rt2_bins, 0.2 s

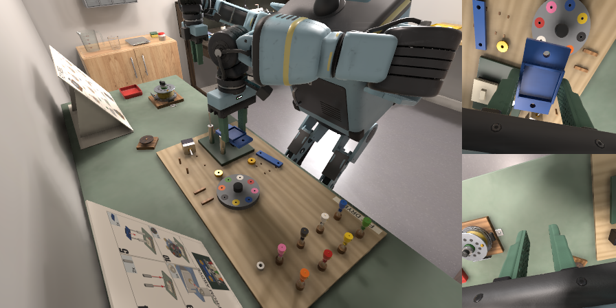R 402 -310 232, 0 0 -100, 3 100 0, 26. L 520 92 175, 0 1 -100, 99 11 0, 47. Base. Camera 800 510 522, -42 -65 -64, -83 56 -3

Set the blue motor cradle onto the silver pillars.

0 128 128 128 128 128 128 195 123 88 143 128 128 120 168 128 128 128
